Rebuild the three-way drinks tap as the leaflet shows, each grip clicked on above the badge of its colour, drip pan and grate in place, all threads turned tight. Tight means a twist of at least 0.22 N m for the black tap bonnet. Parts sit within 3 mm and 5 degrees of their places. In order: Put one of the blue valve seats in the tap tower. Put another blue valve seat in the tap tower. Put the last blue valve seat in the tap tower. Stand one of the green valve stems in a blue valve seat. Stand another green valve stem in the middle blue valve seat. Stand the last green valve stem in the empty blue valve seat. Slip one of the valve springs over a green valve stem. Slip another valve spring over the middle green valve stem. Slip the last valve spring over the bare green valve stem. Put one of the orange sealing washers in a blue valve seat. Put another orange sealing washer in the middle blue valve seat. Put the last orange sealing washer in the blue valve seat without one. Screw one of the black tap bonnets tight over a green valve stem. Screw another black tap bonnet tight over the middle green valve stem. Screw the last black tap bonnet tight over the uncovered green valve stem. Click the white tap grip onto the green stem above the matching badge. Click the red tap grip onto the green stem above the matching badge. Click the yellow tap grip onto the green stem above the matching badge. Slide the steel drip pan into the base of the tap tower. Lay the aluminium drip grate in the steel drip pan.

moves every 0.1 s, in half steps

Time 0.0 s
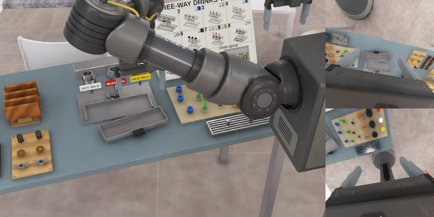C542 R588686551500600500597500524110e643586525 L479706499500600500403500476110e463614444

hold
R500494500 L500494500
R500480500e500482500 L500480500e500482500
R502464500e500464500 L500464500e500464500
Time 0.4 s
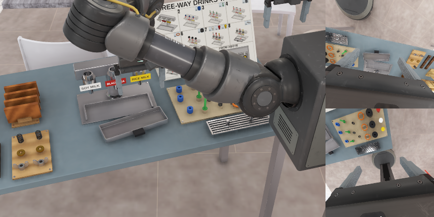C542 R588683552500600500597500524110e643584525 L478703499500600500403500476110e463613443

R502452500e502454498 L502452500e500454500
R502450498e503456496 L502450498e502454498
R500454498e502458498 L500454498e502456498
R500466500e497462504 L500466500e498464502
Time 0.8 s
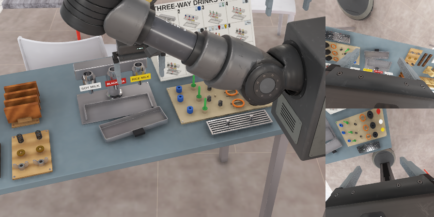C542 R588673551500600500597500524110e644575524 L479693499500600500403500476110e463603443

R500484500e495474505 L500482500e495476505
L500498500
hold
hold
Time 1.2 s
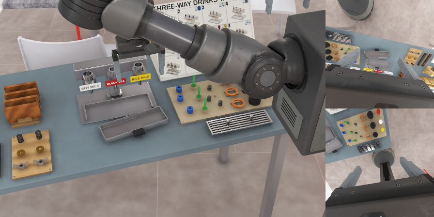C542 R588672551500600500597500524110e643571525 L479692499500600500403500476110e462600444

hold
hold
B498500493
B492500478
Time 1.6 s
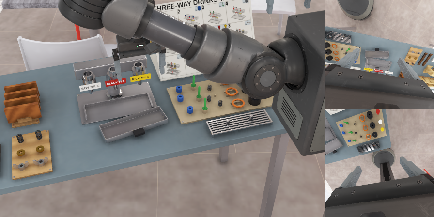C542 R590672551500600500597500522110e644571525 L479692500500600500403500478110e463600444

L502498502 B486500461
R506498499 B482501447
B479501437
R508498497 L506496499 B477501434
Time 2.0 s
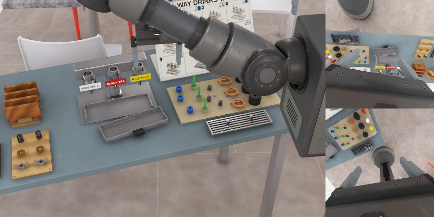C542 R610672546500600500600500506110e657571512 L493691513500600500400500494110e466600459

B478501438
L498502500 B481501444
B486501459
B491500475
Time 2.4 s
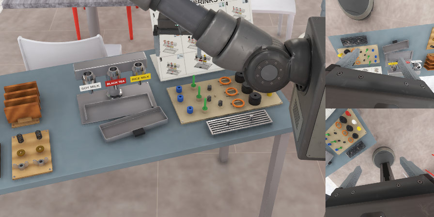C542 R627672537500600500600500491110e670571496 L507691523500600500400500509110e473599476

R497500504 L498502502 B499500493
R495500503 L496502499 B512500505
B528501512
B542501516
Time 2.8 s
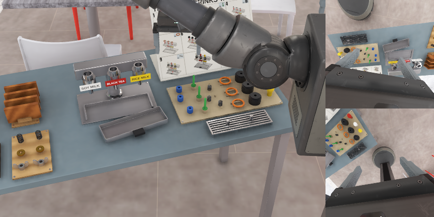C542 R625671543500600501600500493110e670571501 L505691527500600501400500507110e473600480

B551501518
B555501520
B553501520
B545501517
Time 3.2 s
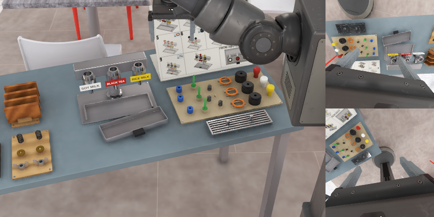C542 R620673570500600499600500498110e667571526 L501692546500600499400500502110e471600494

B533501513
B518500506
hold
hold
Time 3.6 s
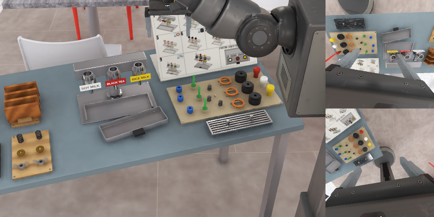C542 R618672576500600500600500500110e665571537 L499692550500600500400500500110e471600500

hold
hold
hold
hold
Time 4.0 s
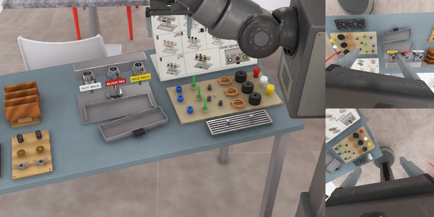C542 R618672575500600500600500500110e665571537 L499692550500600500400500500110e471600500

hold
hold
hold
hold
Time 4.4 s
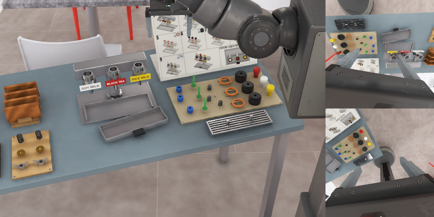C542 R618672575500600500600500500110e665571537 L499692549500600500400500500110e471600500

L496502499
L490504499500498498500
L486506496503498496500
L483508492503498496500e489512478
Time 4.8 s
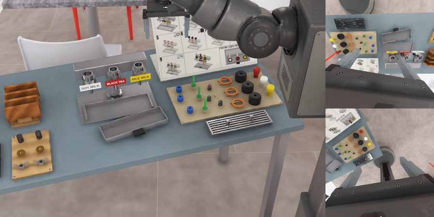C542 R618672575500600500600500500110e665571537 L497693549502600501400502499110e469602497

L479510489503498496500e488514474
L479514489505496495500e484522469
L477520489505496493500e479532465
L477526489505498493500e477540464
